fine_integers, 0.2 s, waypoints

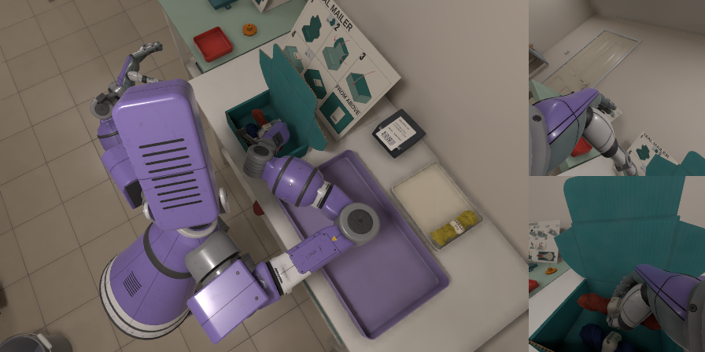R 443 153 115, 12 60 -79, 99 -13 5, 27, tips 15 25 124, 21 67 126, 4 67 126, -12 67 122. L 288 492 214, 86 -51 2, -48 -81 -33, 96, tips 15 12 123, 21 -106 124, 4 -106 125, -13 -107 122. Base. Camera 141 -205 1004, 21 25 -95, 78 -62 0
44307,15327,11481,-19763,-17631,-7268,2735,1480,2495,12417,2078,6726,12550,354,6734,12604,-1227,6697,12161,28762,49182,21410,19089,-8982,21328,9600,1500,1195,12309,2112,-10564,12424,395,-10618,12530,-1257,-10691,12154,0,0,0

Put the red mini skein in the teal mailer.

45728,15914,8424,-19772,-17797,-7541,1267,1560,3537,12202,2059,6038,12379,367,6386,12513,-1227,6700,12154,28792,49182,21413,19091,-8983,21326,9600,1500,1195,12309,2112,-10563,12425,395,-10617,12531,-1257,-10692,12153,2,-10,-1
